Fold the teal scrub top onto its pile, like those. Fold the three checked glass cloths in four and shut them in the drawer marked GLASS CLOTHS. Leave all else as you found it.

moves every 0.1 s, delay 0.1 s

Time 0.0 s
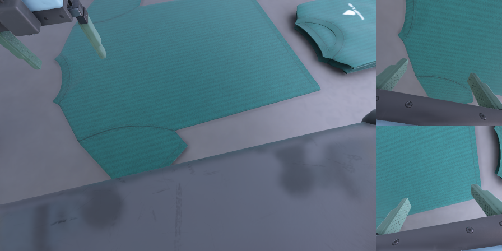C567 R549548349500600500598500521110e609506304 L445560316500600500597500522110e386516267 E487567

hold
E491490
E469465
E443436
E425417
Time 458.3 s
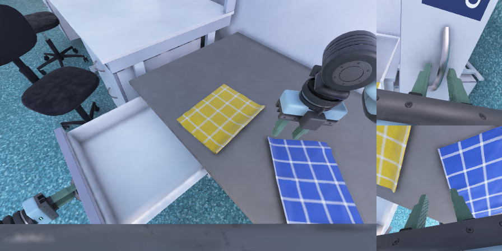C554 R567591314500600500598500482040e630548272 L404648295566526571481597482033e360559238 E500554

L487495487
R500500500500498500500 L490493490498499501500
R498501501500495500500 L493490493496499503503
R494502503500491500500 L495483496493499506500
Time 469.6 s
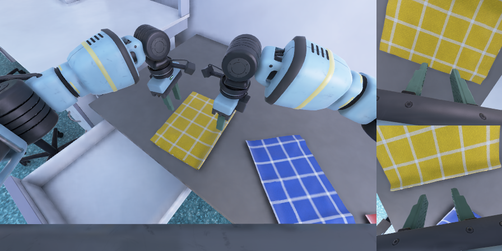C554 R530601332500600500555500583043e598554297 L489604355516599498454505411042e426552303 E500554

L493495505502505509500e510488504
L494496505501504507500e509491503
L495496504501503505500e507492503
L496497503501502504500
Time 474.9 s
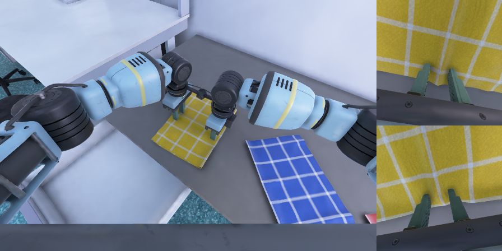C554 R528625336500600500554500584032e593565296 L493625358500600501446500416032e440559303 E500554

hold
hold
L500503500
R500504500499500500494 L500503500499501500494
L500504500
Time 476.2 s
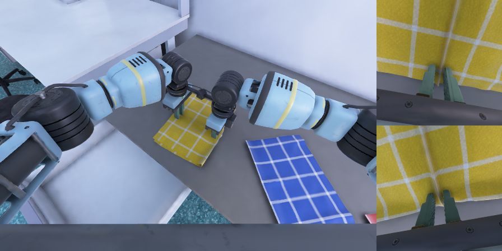C554 R528625336499600501554500584011e593565296 L493625358500600501446500416011e440559303 E500554

L500504500
R501503500
R501503500499500500497 L500504500499500500497
R501504500499500500497 L500504500499500500497
hold
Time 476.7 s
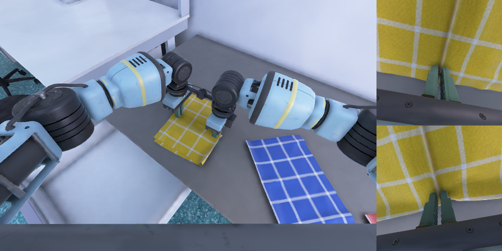C554 R528625336499600500554501584007e593565296 L493625358500600500446500416006e441559303 E500554

R501504500500500499500
L500504500500500500495
R501503500
hold
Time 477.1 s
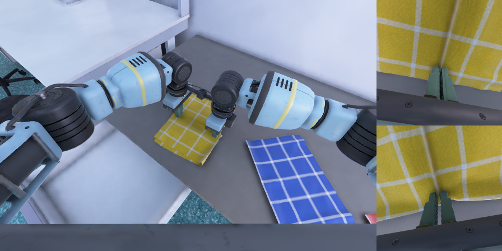C554 R528625336500600500554500584007e593565296 L493625358500600500446500416002e441559303 E500554

hold
R501504500
hold
hold
hold
hold
hold
hold
hold
hold
R501503500
hold
R501504500
hold
hold
hold
hold
hold
hold
hold
hold
hold
R501503500
hold
R501504500
hold
hold
hold
hold
hold
hold
hold
hold
hold
hold
hold
R501503500
hold
R501504500
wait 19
R501502500 L500503500
R501501500 L500502500
R501500500 L500501500
R501499500500500500495 L500500500
R500498500
R500498500 L500499500500499499500
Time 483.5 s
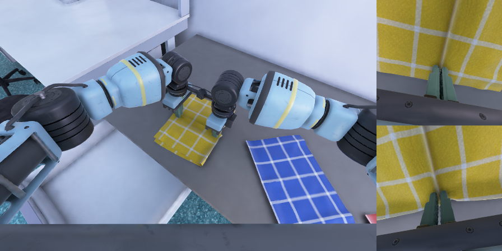C554 R528625336500600500554500584006e593565295 L493625358500600500446500416002e440559303 E500554

hold
L499500500500500500500
hold
hold
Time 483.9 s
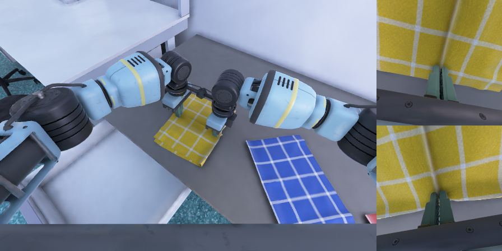C554 R528624336500600500554500584002e593565295 L493624358500600500446500416002e440559303 E500554

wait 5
R500501500
hold
hold
R500495500 L500495500
R500490500 L500490500
R500488500 L500487500
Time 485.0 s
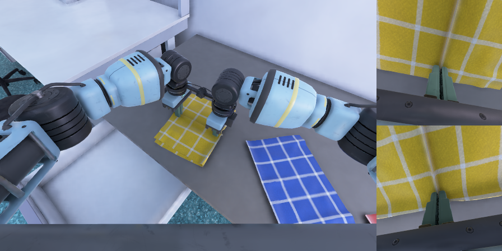C554 R528623336500600500554500584002e593565295 L493623358500600500446500416002e440559303 E500554

R500488500 L501488500
R501488500 L501488500
R500488500 L500488500
R500488500 L500487500
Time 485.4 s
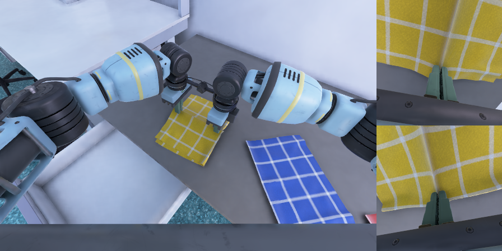C554 R528618336500600500554500584002e594562296 L493617358500600500446500416002e439557303 E500554

R500488500 L501488500
R500493500 L500493500
L500499500499500501500
L500501500
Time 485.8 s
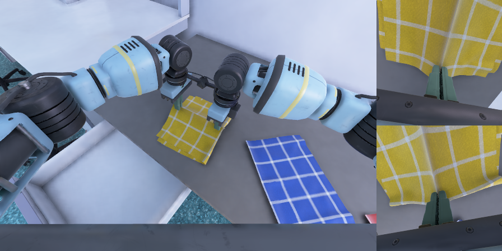C554 R528614336500600500554500584002e594561297 L493613358500600500446500416002e439554304 E500554

hold
hold
R500505500 L500505500
R500509500 L500510500
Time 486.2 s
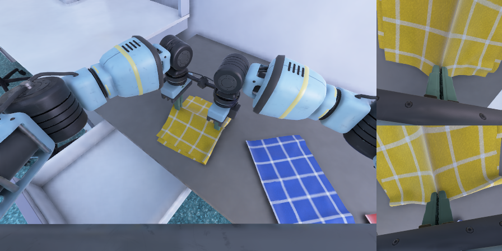C554 R528614336500600500554500584002e594561297 L493614358500600500446499416002e439555304 E500554

R500511500 L500512500
R500511500 L500511500501500500500
R500512500 L500512500
R500512500 L499512500
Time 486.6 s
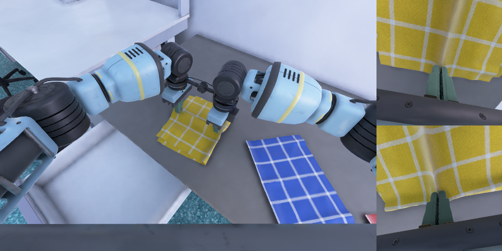C554 R528619336500600500554500584002e594563296 L493619358499600500446500416002e439557303 E500554

R499511500 L499512500
R499510500 L500510500
R500507500 L500506500
hold
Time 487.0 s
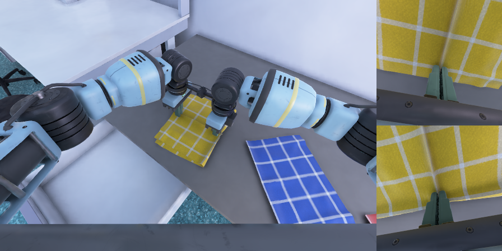C554 R528624336500600500554500584002e593565295 L493624358500600500446500416002e440560302 E500554

hold
L500500500500500499500
hold
hold
R500500500500499500510 L500500500500500500510
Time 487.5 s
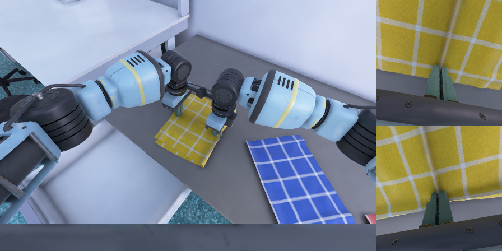C554 R528624336500600500554500584002e593565295 L493624358500600500446501416002e440560302 E500554

hold
hold
hold
R500500500500500500508 L500500500500500500508
